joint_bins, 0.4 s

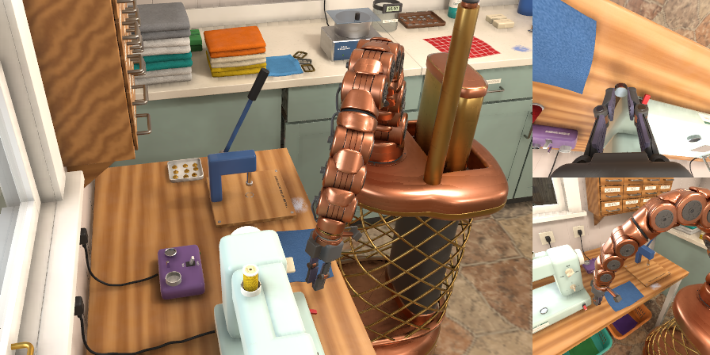R joints -59 13 1 23 -13 13 45, 385 472 63, 19 8 -98, -38 93 0, 19. Torso joints 569. Camera 711 1426 1098, -17 -79 -59, -98 20 0

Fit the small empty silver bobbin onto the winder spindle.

153 123 133 128 120 132 119 0 128
